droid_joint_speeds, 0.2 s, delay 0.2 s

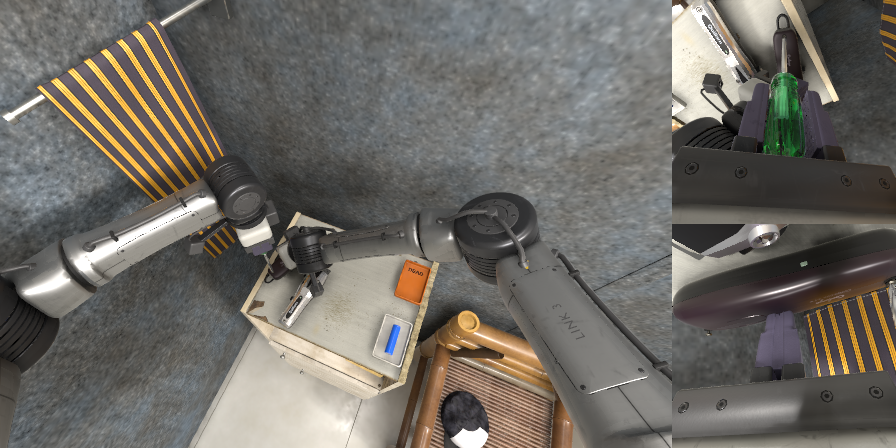R joints 72 10 -115 76 37 -42 74, 591 30 53, 52 25 -82, -43 90 0, 0. L joints 72 25 -84 90 74 -88 -11, 542 87 194, -1 0 -100, 97 25 -1, 28. Torso joints 534. Base. Head -10 60. Camera 226 -12 767, 49 -9 -87, -17 -98 0

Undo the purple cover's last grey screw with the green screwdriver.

[0.00, 0.00, 0.00, 0.00, 0.00, 0.00, 0.00, 1.00, -0.19, -0.01, 0.28, 0.00, -0.15, -0.15, 2.15, 1.00, 0.000, 0.000, 0.000, 0.00, 0.00, 0.00]
